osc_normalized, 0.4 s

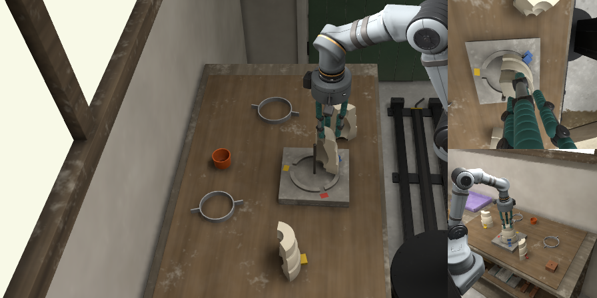R 467 -3 200, 1 0 -100, -78 -62 -1, 36. Base. Camera 493 1037 1290, 18 -65 -74, -98 -13 -12

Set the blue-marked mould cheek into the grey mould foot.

[0.047, 0.030, -0.004, 0.000, 0.000, 0.000, 0.98, 0.000, 0.000, 0.000]
